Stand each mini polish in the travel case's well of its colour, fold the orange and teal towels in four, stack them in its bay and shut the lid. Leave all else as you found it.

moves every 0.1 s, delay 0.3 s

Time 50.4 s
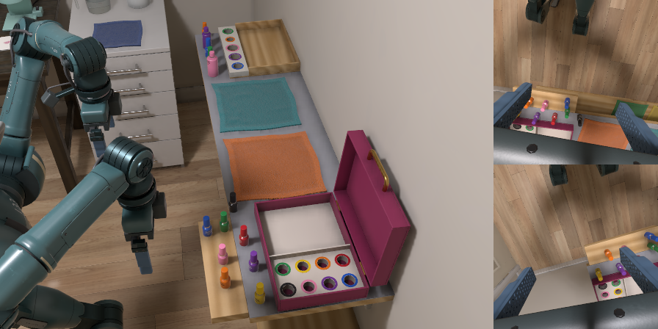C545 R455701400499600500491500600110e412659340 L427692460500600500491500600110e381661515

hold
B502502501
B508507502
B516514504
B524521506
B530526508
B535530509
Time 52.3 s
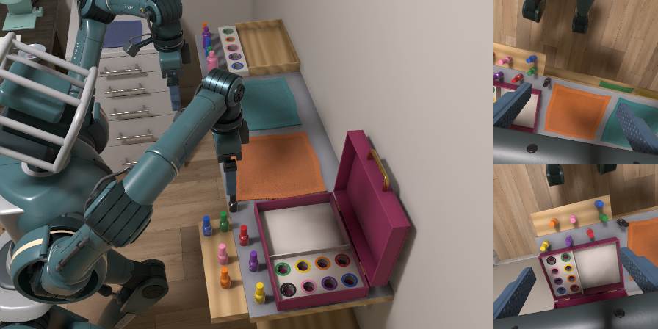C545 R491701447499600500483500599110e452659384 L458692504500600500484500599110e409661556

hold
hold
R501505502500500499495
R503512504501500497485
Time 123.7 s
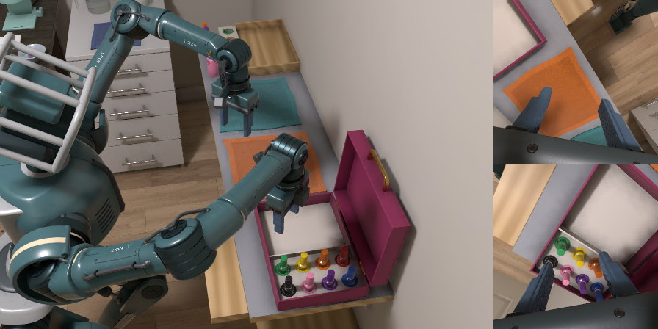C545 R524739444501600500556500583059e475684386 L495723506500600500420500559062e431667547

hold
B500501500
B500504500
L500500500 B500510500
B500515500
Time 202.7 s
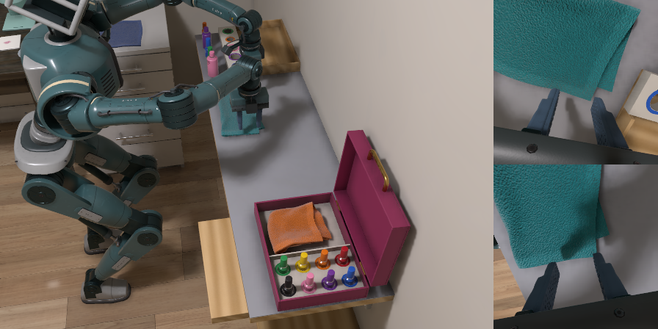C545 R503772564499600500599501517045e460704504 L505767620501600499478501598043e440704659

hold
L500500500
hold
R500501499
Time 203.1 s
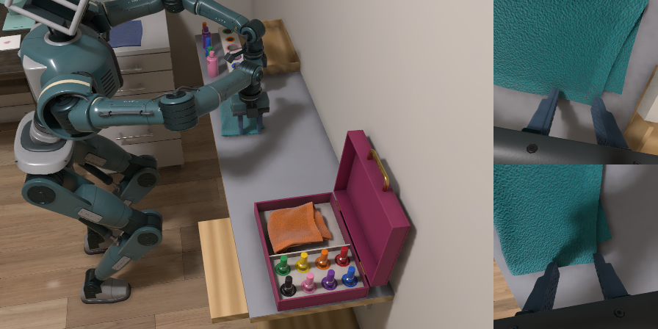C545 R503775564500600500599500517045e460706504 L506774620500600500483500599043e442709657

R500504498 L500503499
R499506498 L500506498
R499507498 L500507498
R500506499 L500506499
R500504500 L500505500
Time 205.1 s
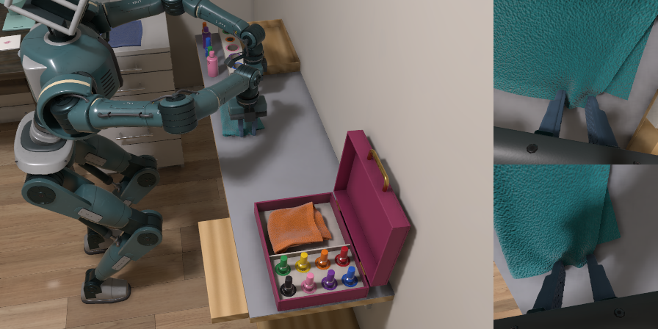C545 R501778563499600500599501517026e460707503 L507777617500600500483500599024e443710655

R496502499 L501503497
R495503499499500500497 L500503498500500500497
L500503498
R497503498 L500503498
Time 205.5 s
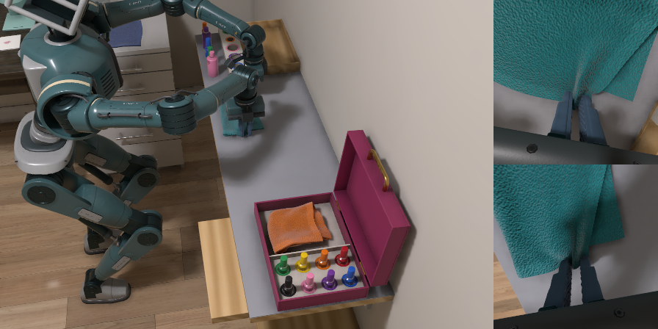C545 R500778563500600500599500517009e459706501 L507777615500600500483500599007e443711654

Re499497500
Le500498498
R498503499499500501509
hold
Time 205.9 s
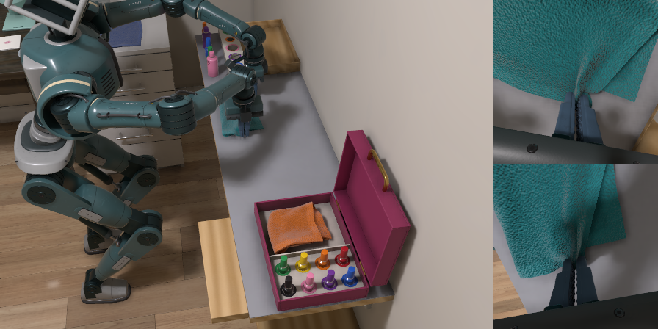C545 R499778563501600500599499517005e459706501 L507777615500600500483500599005e443711653

hold
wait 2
R498501498500499501500 L499500499500500500500
R497499499500499500500 L498497499500499499500
R496497499500499499500 L497492499500499498500
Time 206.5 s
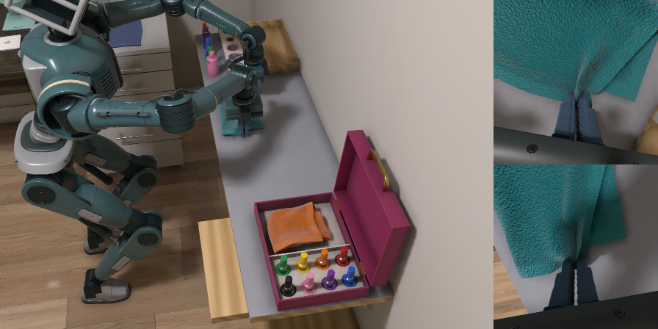C545 R499778563501600500599499516006e459705501 L507777615500600500483500599005e443710653

R496494500500499498500 L496487501501499498500
R496492500500498498500 L495484501501498497500
R496492500500498497500 L494483501500498497500
R496492500500499497500 L493483501500498497500
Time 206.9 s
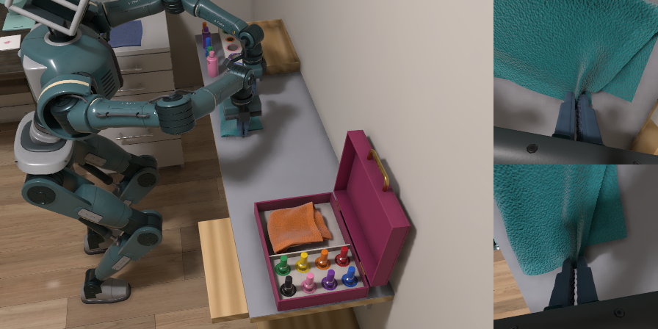C545 R498777562502600501598498517005e459705500 L506774614502600500482500598005e442708654

R495492501500499497500 L492485501501498496500
R495492501500498496500 L491486501501498495500
R495492501501497494500 L489486501501498495500
R495493501501497494500 L488487502500497495500
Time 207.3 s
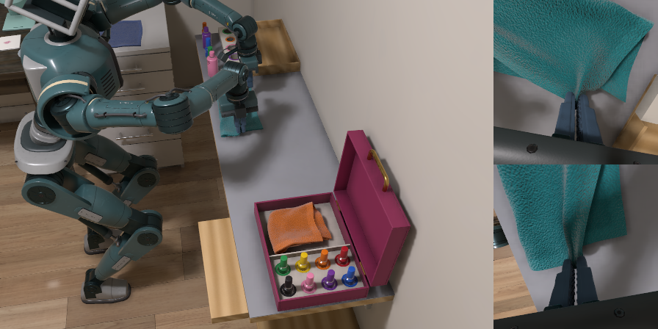C545 R496774563506600501598494520005e457702498 L503767615507600501479501598004e440702658

R495493500501497494500 L488488502500497495500
R495493500500497494500 L488488502501498495500
R494494500500498495500 L488488501501498495500
R494494500500498495500 L489489501500498495500
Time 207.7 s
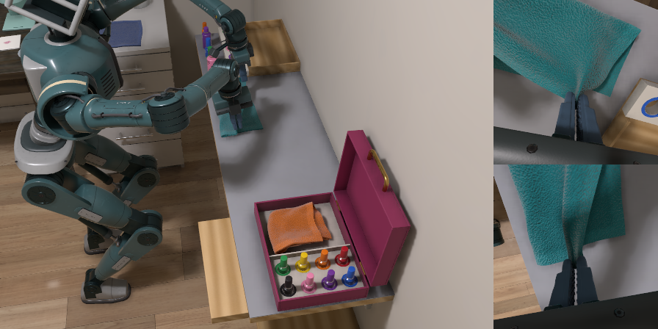C545 R494770563514599502596486524005e455700495 L498761615515599502476502597004e436696664

R495495500500498495500 L490489502500498496500
R496497500500499497500 L492492502501498497500
R497498500500499498500 L495495501501498498500e495491501
L498497501
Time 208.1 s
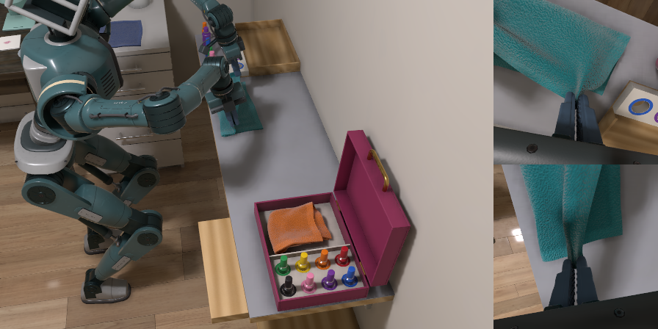C545 R491767563522597504594477527005e454698493 L493756616523597503474503596004e431690669

L499499500
hold
hold
R501501500500500501500 L502502501
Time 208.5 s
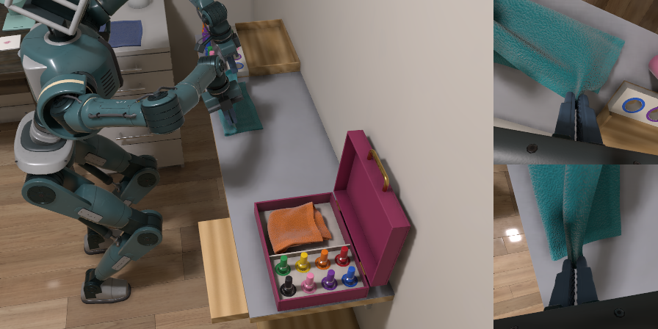C545 R490766564525597504592474528005e453697492 L491754616525597504472503596004e429687670

R503502500 L504504502500500501500
R506503501499499503500 L506508503500499503500
R508504503499499504500 L508511504499499504500
R509504504499499504500 L509512505499499504500
R509505503498499504500 L509513505499499504500
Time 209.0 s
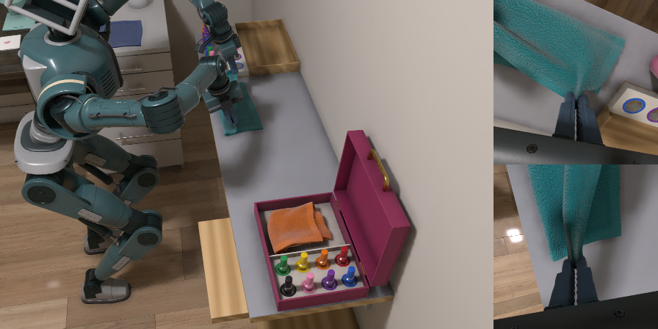C545 R491766564525597505593475528005e453697492 L491755616525597504472503596004e429688670

R509505503498499504500 L509513504500498504500
R509506503499498504500 L509513504500498505500
R509506503499499505500 L508513503499499505500
R509507503499499506500 L507514503499500505500
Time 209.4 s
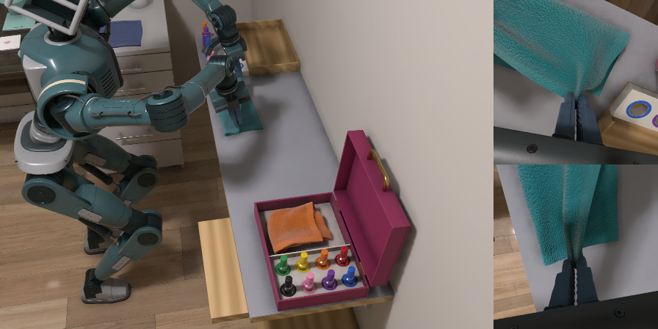C545 R494768565518598503594481530005e455699496 L495760618519598503470503595004e432692669

R508508502499500506500 L506515503499500506500
R507508502499500506500 L506515502499500506500
R506508502499500505500 L506514502499500505500
R505507502499500505500 L504513501499500505500
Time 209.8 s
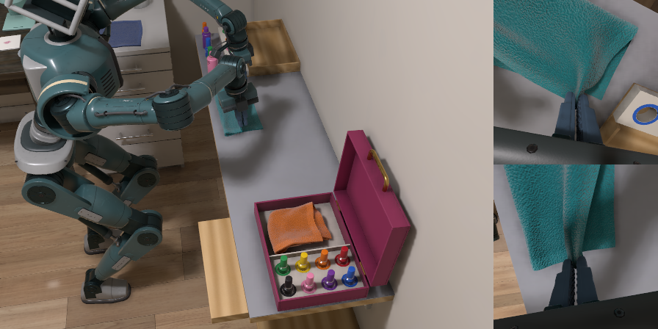C545 R498771567511599502594489532005e458701500 L499766620511599502468502595004e436698666

R504505501499500504500 L503510501499499504500
R503504501499500503500 L502507501500499503500
R501505501 L501506500
R500506500 L501507500
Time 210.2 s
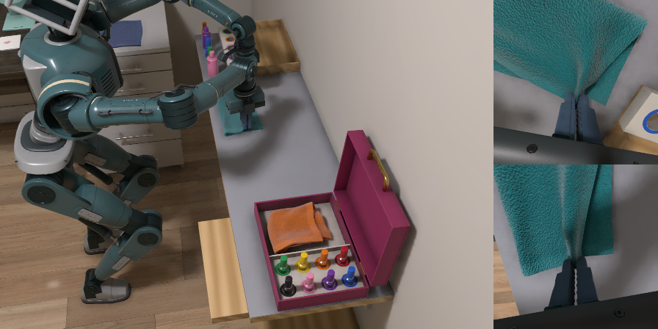C545 R501774567503600501595497532005e460705505 L501771620504600500468501595004e439704662

R500505500 L500507500
R500504500 L500505500
hold
hold
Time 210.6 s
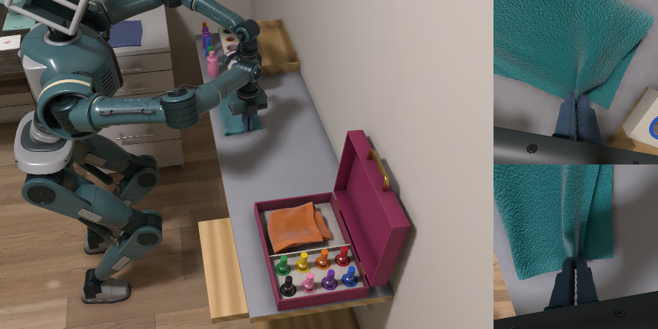C545 R502777568500600500595501532005e461706507 L502775620500600500468500595004e440706661

hold
R502501500500500500510 L499502501500500500510
R503501500500500500514 L499502503500500500514
R503501501 L498501504
R503500501500500500510 L498501504500500500512
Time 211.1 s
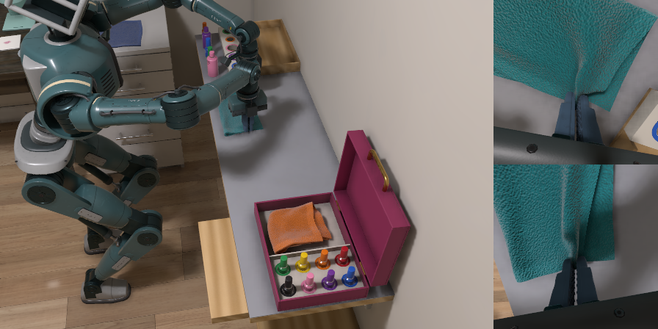C545 R502777568500600500595500532005e461707507 L502776620500600500468500595004e440707661

R504500502 L498502504
R504501502500500500508 L499501504500500500508
R504501502 L499501505
R504500501500500500507 L499500504500500500507
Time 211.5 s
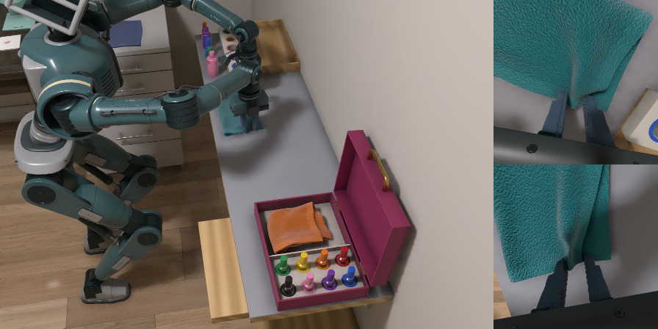C545 R503777568500600500595500532025e461707508 L501776622500600500468500595025e440706662

R504500501 L499500504
R504501501500500500504 L499501503500500500504
R504501501 L499501503
L499500503
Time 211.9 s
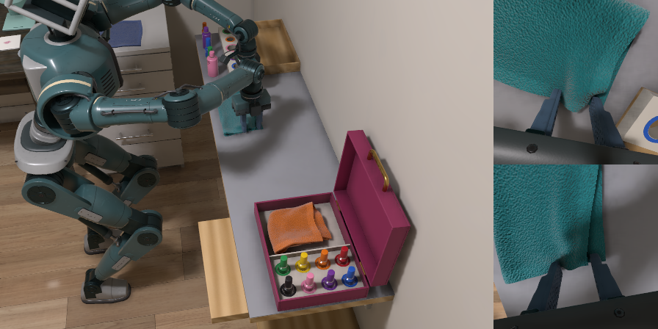C545 R504777569500600500595500532038e462707509 L501776623500600500468500595038e439706664

R501500501
hold
R501497501 L500498500
R501493500 L500494500
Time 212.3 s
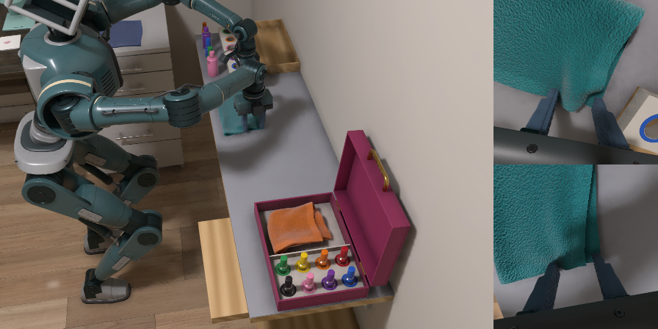C545 R506777569499600500595501532044e462708510 L500776624500600500468501595044e439706665

R500489500 L500488500
R499485500e498489501 L500484500
R500480500 L501480500
R500478500 L500479500e498488497
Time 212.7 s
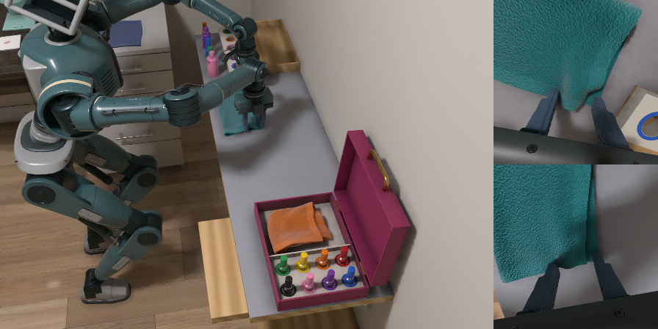C545 R506776569500600500595500532044e462707510 L500775625500600500467500595044e438706665

R500480500 L500480500e498488497
R500483500 L500483500
R500490500 L500490500
hold
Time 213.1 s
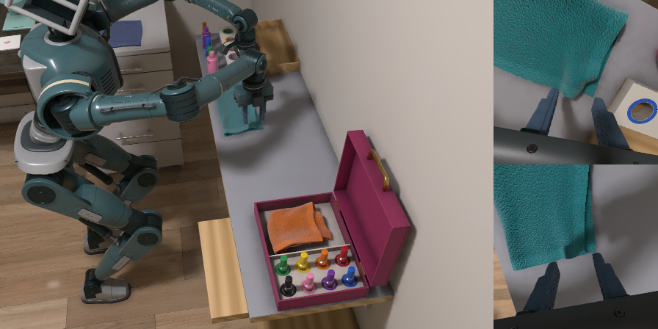C545 R506768569500600500595500532044e461703510 L500767625500600500468500595044e437701665

hold
hold
R500500501500502500500 L500498501
R499500503500505500503 L499494502
